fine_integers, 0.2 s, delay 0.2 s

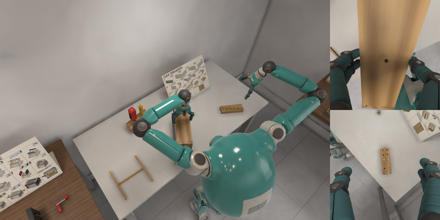R 421 -330 338, 28 23 -93, 92 -34 19, 126, tips 0 -75 145, 12 74 147, -12 74 146. L 383 147 280, 0 0 -100, -28 -96 0, 88, tips 0 53 146, 12 -51 147, -12 -53 147. Base. Camera -283 526 1403, 56 -22 -80, -38 -92 -2
42059,-32977,33779,-24862,-17945,-5712,12610,0,-7524,14529,1151,7412,14656,-1152,7423,14641,38328,14693,28012,-31097,4419,11,8789,0,5295,14559,1152,-5130,14669,-1151,-5278,14669,0,0,0

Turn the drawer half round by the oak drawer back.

42080,-32984,33768,-24863,-17947,-5708,12580,0,-7437,14553,1152,7425,14611,-1152,7391,14639,38402,14686,28010,-31264,-3026,13,7281,0,89,13197,1151,-955,13972,-1151,-941,13979,1,1,0
